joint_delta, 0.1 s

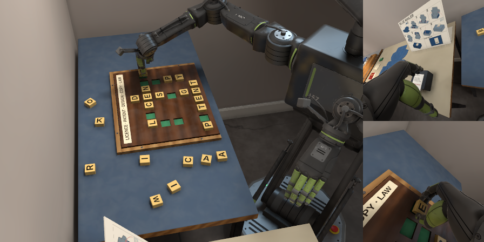R joints 84 103 -101 84 57 -87 112, 200 -739 47, 0 0 -100, -58 -82 0, 29, tips 15 25 124, 23 70 125, 6 69 125, -10 42 56, -22 41 51. L joints 105 36 -84 129 71 -95 92, 401 79 222, 1 0 -100, -100 0 -1, 96, tips 15 12 123, 21 -106 124, 4 -106 125, -13 -107 122, -28 -104 102. Torso joints 363. Base. Camera 1033 221 1016, -53 -47 -71, -67 75 0

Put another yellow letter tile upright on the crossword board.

R499498498491501506497485t501515497i499493499m500492497r500500500l501499501
